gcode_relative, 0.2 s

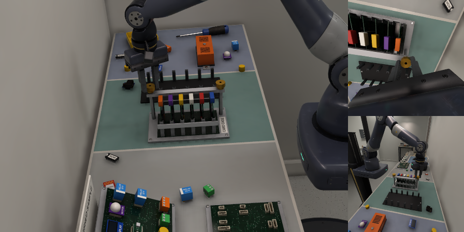R 580 -123 124, 0 0 -100, 86 51 0, 26. Base. Camera 379 1044 865, 10 -80 -59, -100 -7 -7

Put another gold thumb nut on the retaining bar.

G91 G1 X-0.4 Y-0.3 Z0.0 A0.0 B0.0 C-23.7 S0.1
